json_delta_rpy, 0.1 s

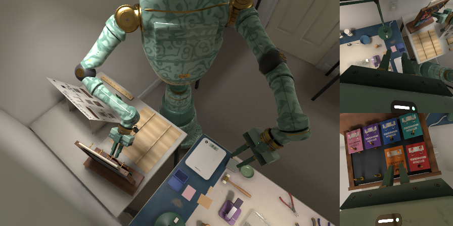R 477 -389 222, 65 -48 -59, 60 80 0, 16. L 643 98 482, 14 -57 -81, -97 -23 0, 30. Base. Camera 817 -158 1156, -50 6 -87, 12 99 0

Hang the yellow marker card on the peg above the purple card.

{"right": {"position": {"x": 2.2, "y": -1.6, "z": 0.3}}}
